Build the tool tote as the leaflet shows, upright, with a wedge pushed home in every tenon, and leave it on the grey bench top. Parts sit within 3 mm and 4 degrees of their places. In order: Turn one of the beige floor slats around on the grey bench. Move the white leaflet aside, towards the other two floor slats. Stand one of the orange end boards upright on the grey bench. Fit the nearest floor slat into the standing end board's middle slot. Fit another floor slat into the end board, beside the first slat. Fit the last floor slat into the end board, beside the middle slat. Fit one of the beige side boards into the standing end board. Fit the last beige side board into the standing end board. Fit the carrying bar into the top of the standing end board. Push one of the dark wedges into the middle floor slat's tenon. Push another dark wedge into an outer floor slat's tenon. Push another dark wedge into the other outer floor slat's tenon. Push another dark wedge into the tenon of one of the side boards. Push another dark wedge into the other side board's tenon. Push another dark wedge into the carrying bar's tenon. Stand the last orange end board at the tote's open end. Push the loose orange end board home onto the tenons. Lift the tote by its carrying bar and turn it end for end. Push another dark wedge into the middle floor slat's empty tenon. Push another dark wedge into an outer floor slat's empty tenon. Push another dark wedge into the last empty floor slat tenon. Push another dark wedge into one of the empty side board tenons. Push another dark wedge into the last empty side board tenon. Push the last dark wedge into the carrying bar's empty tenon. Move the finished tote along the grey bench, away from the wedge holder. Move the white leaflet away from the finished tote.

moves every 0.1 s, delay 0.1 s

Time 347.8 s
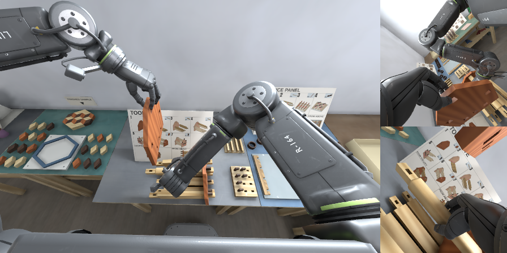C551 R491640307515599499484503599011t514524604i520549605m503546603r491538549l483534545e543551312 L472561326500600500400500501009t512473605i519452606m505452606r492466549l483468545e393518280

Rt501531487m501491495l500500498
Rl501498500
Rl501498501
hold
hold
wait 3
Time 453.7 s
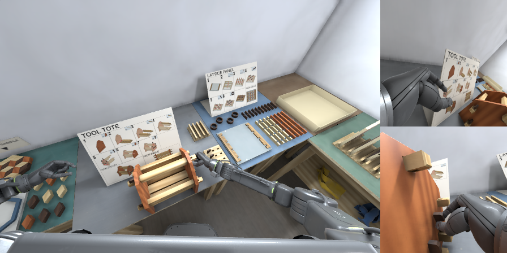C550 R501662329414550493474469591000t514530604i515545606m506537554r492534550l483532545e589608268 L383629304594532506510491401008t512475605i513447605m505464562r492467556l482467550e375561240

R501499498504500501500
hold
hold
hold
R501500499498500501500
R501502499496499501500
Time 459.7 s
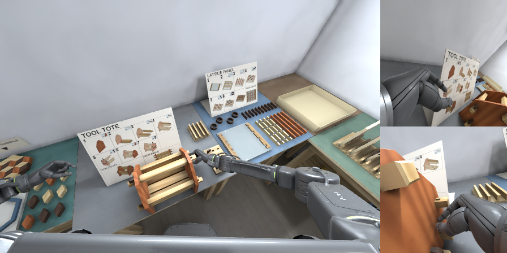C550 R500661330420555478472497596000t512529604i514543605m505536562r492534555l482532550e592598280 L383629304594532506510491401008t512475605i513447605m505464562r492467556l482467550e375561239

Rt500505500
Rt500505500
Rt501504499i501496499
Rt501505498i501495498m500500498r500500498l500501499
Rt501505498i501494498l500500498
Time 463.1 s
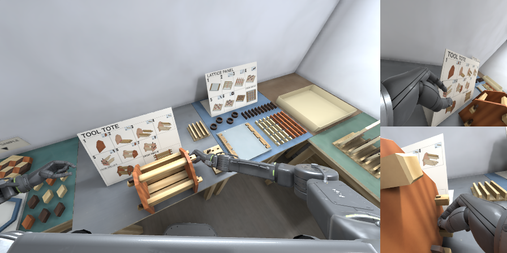C550 R499663330423560477472501596000t513536604i514542605m505537556r492535550l482534545e591597283 L383629304594532506510491401008t512475605i513447605m505464562r492467556l482467550e374561240

R499506499m500501498
hold
Rr499500499
Rm500500499
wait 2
Rt500517493i503481491m500500501
Rt500506497i501493496m500499504r500500502l500500501
Rt498493500i498509500m500498507r501498507l500499504
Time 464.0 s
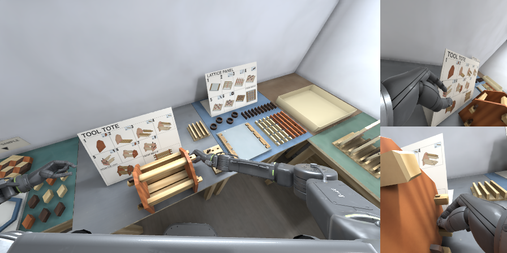C550 R499663330423560477472501596000t514536604i515543605m505538553r491536547l482535543e591597283 L383629305594532506510491401008t512475605i513447605m505464562r492467556l482467550e374562240

Rt498489500i498512500m500500505r500499505l501498504
Rt497487501i498510500m500500505r500499503l500499503
Rt495486502i499506500m500500504r500500502
Rt495485503i500502500l500500501
Rt494485503l500500501
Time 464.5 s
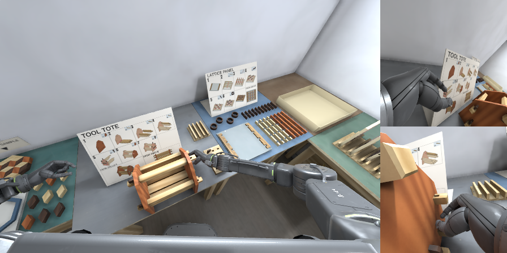C550 R499664330424561477472501596004t514529603i513554605m505536562r492534553l481534547e591597282 L383629304594532506510491401008t512475605i513447605m505464562r492467556l482467550e375561239

R502497498t498489501r500500502l501499503
R507490500t500492501l501499502
R512485502t502495501
R516482504t502503500
R515485503t502507500
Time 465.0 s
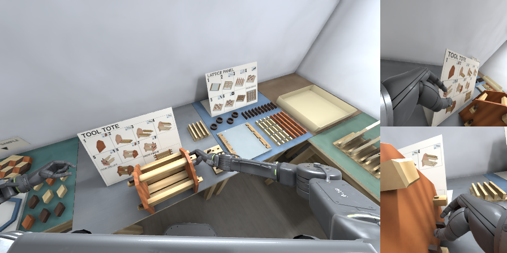C550 R501661330424561478472501596017t510516605i513554605m505536562r492534556l482533550e593596283 L383629304594532506509491401008t512475605i513447605m505464562r492467556l482467550e375561240

R510489502t502508499
hold
hold
hold
R501500499
hold
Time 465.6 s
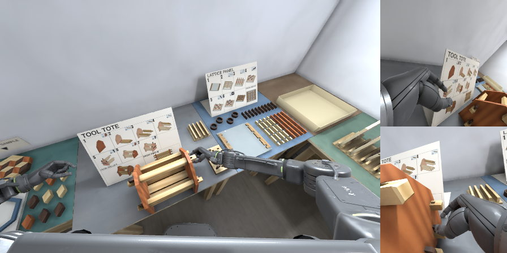C550 R504658331424561477472501596008t513524604i513554605m505536562r492534556l482533550e596592283 L383629304594532506510491401008t512475605i513447605m505464562r492467556l482467550e375561239

hold
R501505499499500502500
R502509500498499505500
R502513500497499507500
R502513500496499507500
R502510500
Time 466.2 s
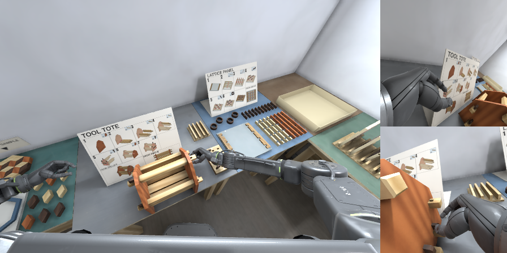C550 R504661331421556475471502596008t513524604i513554605m505536562r492534556l482533550e594594284 L383629304594532506510491401008t512475605i513447605m505464562r492467556l482467550e375561239

R501505499
hold
hold
hold
R496503497
R492506496
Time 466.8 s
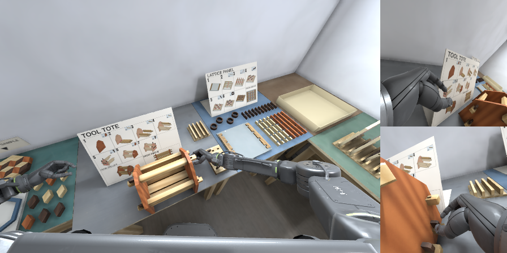C550 R504663331419553474471503596008t513524604i513554605m505536562r492534556l482533550e592594284 L383629304594532506510491401008t512475605i513447605m505464562r492467556l482467550e375561239

R488508495500499501500
R487508494
R490506495
hold
hold
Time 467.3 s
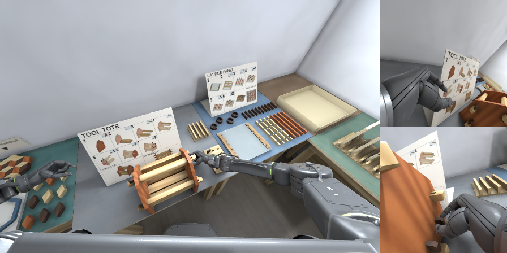C550 R500666329419553473470503595008t513524604i513554605m505536562r492534556l482533550e589598283 L383629304594532506510491401008t512475605i513447605m505464562r492467556l482467550e375561239

hold
hold
R500499499t500500501
Rt500503500i500496500
hold
Rt500505500i500496500
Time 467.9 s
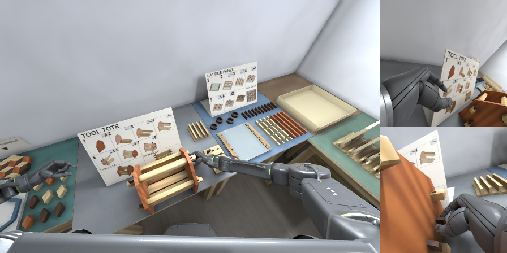C550 R500666329419553473470503595007t512525604i513554605m505536562r492534556l482533550e588598284 L383629304594532506510491401008t512475605i513447605m505464562r492467556l482467550e375561239

Rt501504500i501495500
Rt501504500
Rt501504500i501495500
Rt501504500i500496500
Rt501502499i500497499
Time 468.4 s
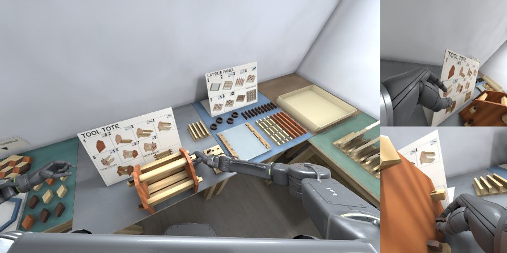C550 R500666329419553473470503595000t512530605i514548606m505536562r492534556l482533550e588598283 L383629304594532506510491401008t512475605i513447605m505464562r492467556l482467550e375561239

Rt501507498i501493497m500500498r500500498l500500499
Rt502510496i502489495m500500497l500500498
Rt501507498i501493498r500500497l501500498
Rt501504499i501497499m500500497l501500498
Rm500500497r500500498l500500498
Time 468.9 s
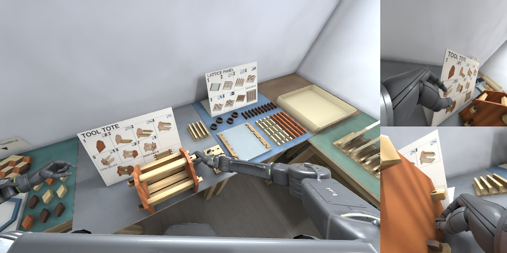C550 R500666329419553473470503595000t512531604i514546605m505536560r492534554l482533548e588598283 L383629304594532506510491401008t512475605i513447605m505464562r492467556l482467550e375561239

Rt501503499r500500498
Rl500501499
hold
Rr500501499l501499499
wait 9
R501500499t501504499i500495499m500500505r500499504l500501504
R500500499501500499500t501510497i501490496m500500503r500499503l500501503
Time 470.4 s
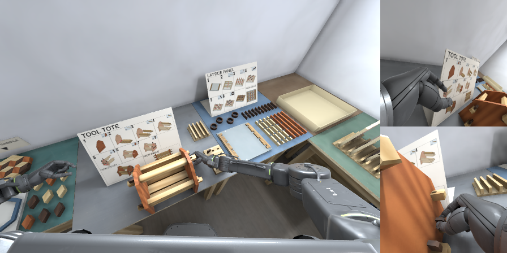C550 R500666329419553473470503595000t512531604i514547605m505536557r492535551l483532546e588598283 L383629304594532506510491401008t512475605i513447605m505464562r492467556l482467550e375561239

R500501499t502515495i502485494m500501499r500500499l500501500
Rm500500497
R500501499501501499500
Rt502518493i503483492m500500497r500500498l500500498
R500502498t502521491i504480490r500500498
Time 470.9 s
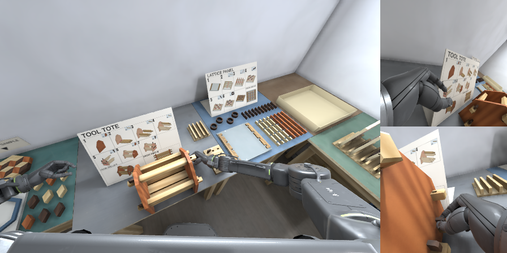C550 R499666329420554474470503595000t513532604i514546605m505536558r492534551l482533546e588598283 L383629304594532506510491401008t512475605i513447605m505464562r492467556l482467550e375561240

R500502498500500499500t502523489i504477488l500501498
Rt503526487i504475486m500500498r500501498
Rt504528485i506472483l500501499
Rt504529484i506471482m500501498l500501499
Rr499501499
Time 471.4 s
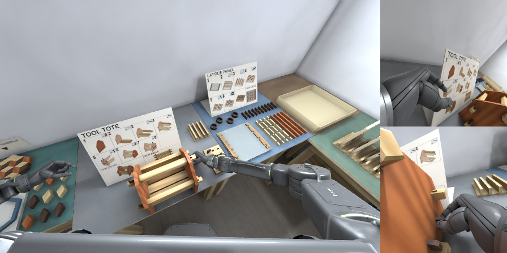C550 R499667329420555474471503596000t513533604i514546605m505537554r492535548l482534544e588598283 L383629304594532506510491401008t512475605i513447605m505464562r492467556l482467550e375561240

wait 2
Rt502515494i503484493
Rt500499500i500499500r501500500
Ri500501500
Rt500499500i500502500
Rt500499500
Rt500497500i500502500
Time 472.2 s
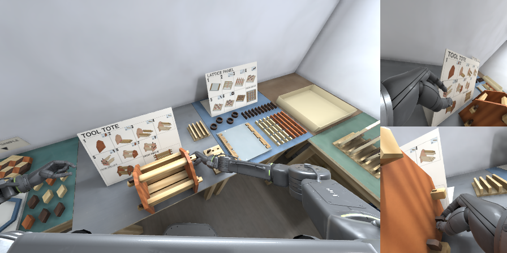C550 R499667329420555474471503596000t513531604i513548606m505538553r492536547l482535543e588598283 L383629304594532506510491401008t512475605i513447605m505464562r492467556l482467550e375561239

Rt500493500i499506499m500498503r500498502l500499502
Rt500492500i499507499m500499503r500497503l500498503
Rt500491501i499504500m500499506r499499505l500498505
Rt501493501l500500503
R504496500t501494501r500500502l500500503
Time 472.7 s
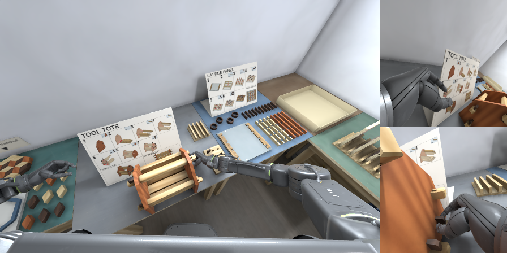C550 R499667329420555474471503596007t512526603i513555605m506536556r492533551l482533546e588598283 L383629304594532506510491401008t512475605i513447605m505464562r492467556l482467550e375561239

R509490501t502495501m500500502r500500502
R517484503m500500502
R524480503500500501500t500502500r500500502l501500501
R533478503500500502500t500504500m500500502
R542477501499500504500
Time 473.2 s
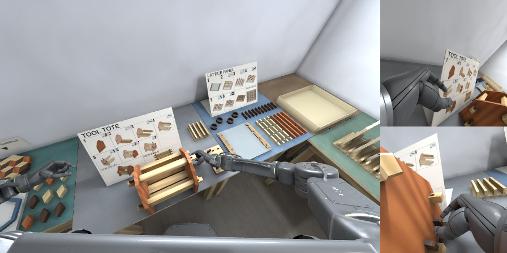C550 R504663330420555474471503596012t513520605i513554605m506536561r492534554l482533549e593595284 L383629304594532506510491401008t512475605i513447605m505464562r492467556l482467550e375561239

R551478499498500505500r500500501e534476490
R557480497497500506500
R562486496497500506500
R565496495497500506500
R566507495497500507500
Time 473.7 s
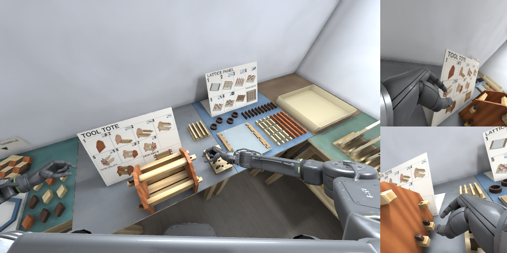C550 R523655330417549474471503596009t513524604i513554605m506536562r492534555l482533550e606586280 L383629304594532506510491401008t512475605i513447605m505464562r492467556l482467550e375561239

R565517495497500507500
R552523494
R530524492498500504500
R511520493
R501512494
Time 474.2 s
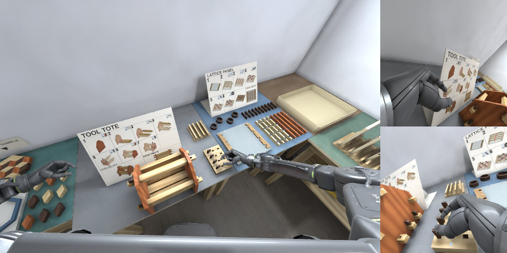C550 R545660329414542472471505596009t513524604i513554605m506536562r492534555l482533550e608586276 L383629304594532506510491401008t512475605i513447605m505464562r492467556l482467550e374561239

hold
hold
hold
hold
R494504497
R488507495
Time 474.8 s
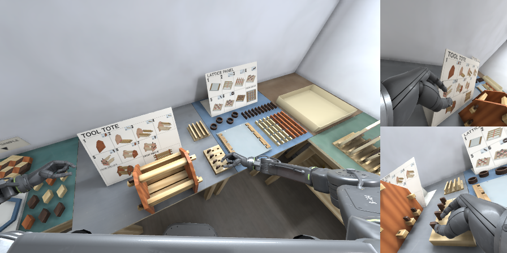C550 R546664327413540472471505596009t513524604i513554605m506536562r492534555l482533550e607589275 L383629304594532506510491401008t512475605i513447605m505464562r492467556l482467550e375561239

R484510493
R484509493
R489506495
R494503497
hold
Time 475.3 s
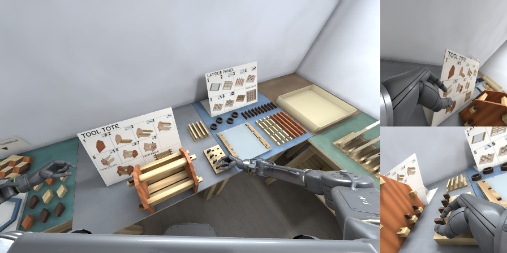C550 R540667326413541472471505596009t513524604i513554605m506536562r492534555l483533549e604591275 L383629304594532506510491401008t512475605i513447605m505464562r492467556l482467550e375561240

Rl499500501
hold
hold
Rt500505500i501495500
hold
Rt500505500i501495500
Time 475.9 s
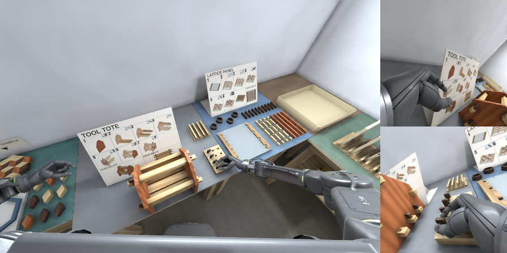C550 R540667326413541472471505596004t513527605i513551606m506536562r492533555l482533550e604591275 L383629304594532506510491401008t512475605i513447605m505464562r492467556l482467550e375561240

Rt499505500i500495500
Rt499504500i500495500
Rt499505500i500495500
Rt500503499i500496499
Rt501507497i501492497m500500499r500500499l500500499
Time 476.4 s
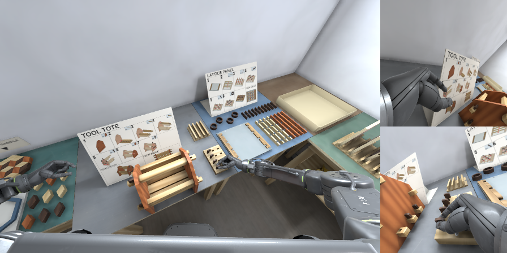C550 R540667326413541472471505596000t512531605i513547606m506536562r492533555l482533550e604591275 L383629304594532506510491401008t512475605i513447605m505464562r492467556l482467550e375561240

Rt501511496i502489495m500500497r500500497l500500498
Rl501500498
Rt501512496i502489496m500500497l501500498
Rm500500497r500500498l500500498
Rr500500498l500500498
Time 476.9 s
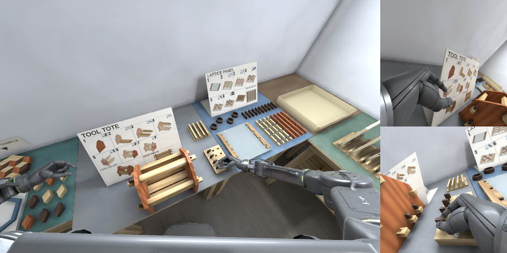C550 R540667326413541472471505596000t513531604i514546605m506536559r492533553l483533547e604591275 L383629304594532506510491401008t512475605i513447605m505464562r492467556l482467550e375561239

hold
Rm500500497r500500498l500500498
hold
Rt502511496r500500498l500499500
Ri501493498
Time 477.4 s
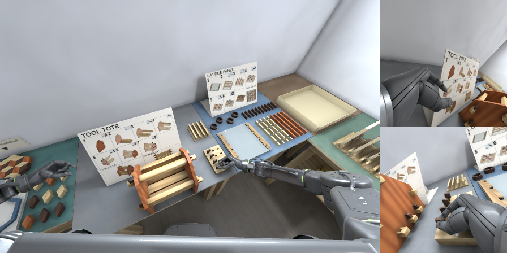C550 R540667325413541472471505596000t513531604i514546606m506536555r492533550l483533545e604592275 L383629304594532506510491401008t512475605i513447605m505464562r492467556l482467550e375561240

hold
hold
Rt501509497i501491497
Rl500499501
hold
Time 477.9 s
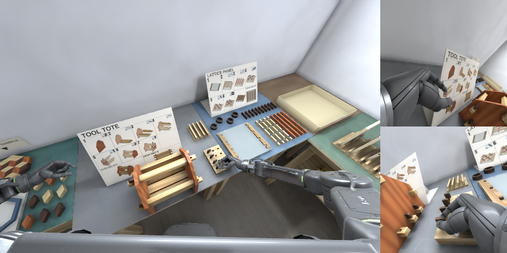C550 R540667325413541472471505596000t513533604i513548606m506536554r492533549l483532545e604592275 L383629304594532506510491401008t512475605i513447605m505464562r492467556l482467550e375561240

hold
hold
hold
R501492499
R500484499
R496477497499500500500
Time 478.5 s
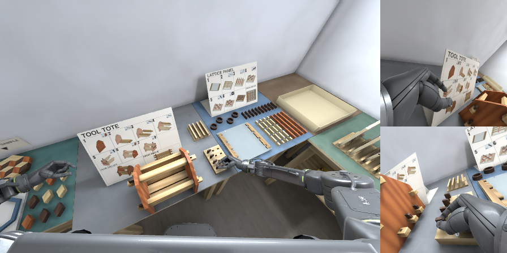C550 R540665325413541472471505596000t513532604i513547606m506536554r492533549l483531546e606590275 L383629304594532506510491401008t512475605i513447605m505464562r492467556l482467550e375561239

R491476495498500499500
R481480491495499497500
R472485489492499496500
R465491486490499495500
R463494486489500495500
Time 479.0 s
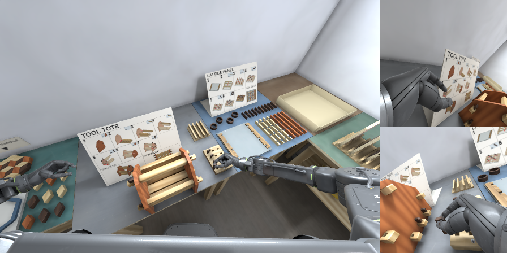C550 R533658323415542469471512595000t513532604i513547606m506536554r492533549l483531546e609585275 L383629304594532506510491401008t512475605i513447605m505464562r492467556l482467550e374561240

R461495485488500494500
R460496484487500494500
R459496483488499495500
R461498484489499495500
R465500485
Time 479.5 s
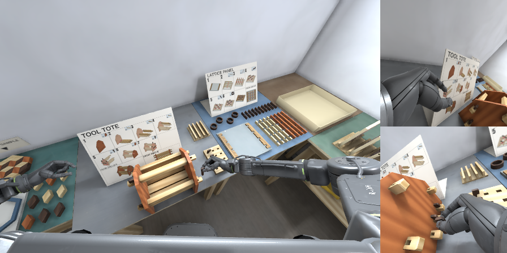C550 R515657316418542461472531591000t513532604i513547606m506536554r492533549l483531546e605583283 L383629304594532506510491401008t512475605i513447605m505464562r492467556l482467550e375561239

R472501487496500498500
R482502490
hold
hold
R500499499
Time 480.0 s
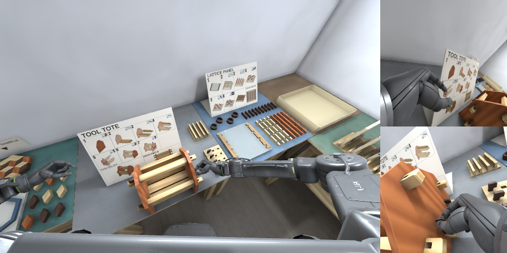C550 R508657312419542459473535590000t513532604i513547606m506536554r492533549l483531546e602584285 L383629304594532506510491401008t512475605i513447605m505464562r492467556l482467550e375561240

hold
hold
R501501497503503501500
R502502496506505502500
R503503496506505502500
R503504497
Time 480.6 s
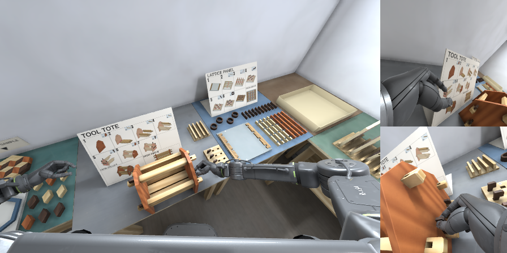C550 R508658312417543464476531592000t513532604i513547606m506536554r492533549l483531546e603589279 L383629304594532506510491401008t512475605i513447605m505464562r492467556l482467550e375561239

R502503499
hold
R500501501
R500501501
R500501501
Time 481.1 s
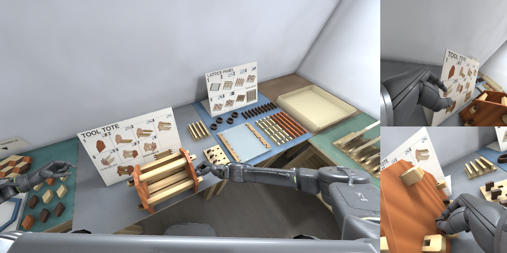C550 R508659312417543466477529593000t513532604i513547606m506536554r492533549l483531546e603590278 L383629304594532506510491401008t512475605i513447605m505464562r492467556l482467550e375561239

hold
R501501499503500501500
R501501497506500503500
R503502494511500505500
R504502491515500507500
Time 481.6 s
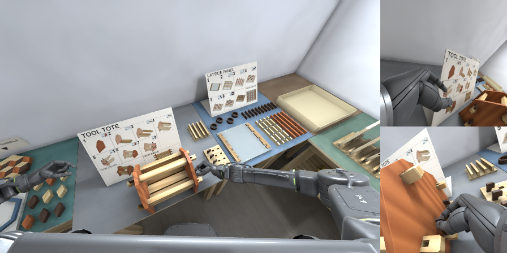C550 R508659312416543467476526594000t513532604i513547606m506536554r492533549l483531546e603592277 L383629304594532506510491401008t512475605i513447605m505464562r492467556l482467550e375561239

R505503490518500508500
R506505490519501508500
R505505492514501506500
Rt500506498
hold
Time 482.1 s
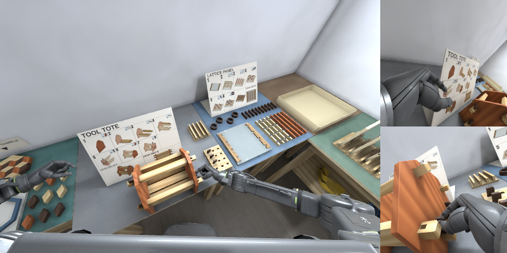C550 R509661310412541477475502597000t513533604i513548606m506536554r492533549l483531546e603602262 L383629304594532506510491401008t512475605i513447605m505464562r492467556l482467550e375561240

hold
hold
R501499499501500500500t500503499i501493498m499500508r499501506l500502504
R500499498t501511496i503485494m500500506r499501504l500502502
R500499498502500499500t501515494i503483493m500501501r499502500l500501500
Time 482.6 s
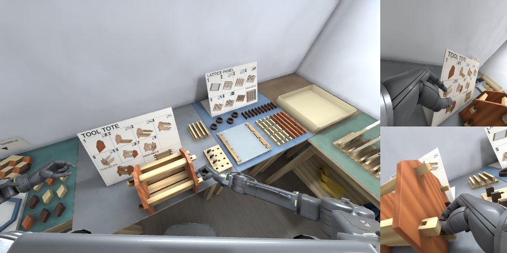C550 R509661310411541477475500597000t513532604i513547606m505536558r492533552l482532548e603602261 L383629304594532506510491401008t512475605i513447605m505464562r492467556l482467550e375561240

R500500498502500499500m500500497r500500498
R501500498503500499500r500500498l501500498
R500499498t501515494m500500497r500500498l501501498
R500499498503500499500
R500499498
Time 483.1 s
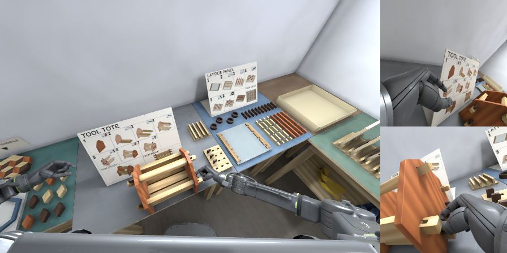C550 R509661309412542479475498597000t513532604i517546606m505536556r492534550l483533546e602603260 L383629304594532506510491401008t512475605i513447605m505464562r492467556l482467550e375561240

R500500497503500499500t502516493i500483492m500501498r500501498l500500498
R500500497502500499500t503519492i501480490
R500500497502500499500t503522490i502477488
R500499498502500499500t504525488i504474486r500501499l500501499
R500499498503500499500t504522490i504477489m500500499r500501499
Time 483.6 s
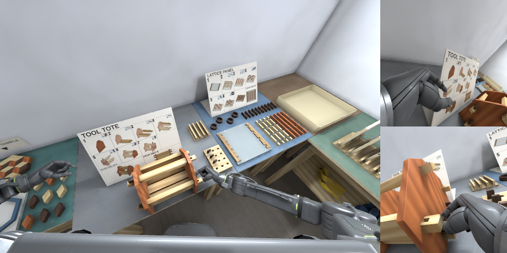C550 R509661309413545480475495597000t513533604i514546606m505537553r492535548l482534544e603603258 L383629304594532506510491401008t512475605i513447605m505464562r492467556l482467550e375561240

Rt504514495i503485494
R500500497502500499500l500501499
R500500497502500498500t503516494i502482492
R500499497503500498500t502519492i500479490
Rt502522490i500476487
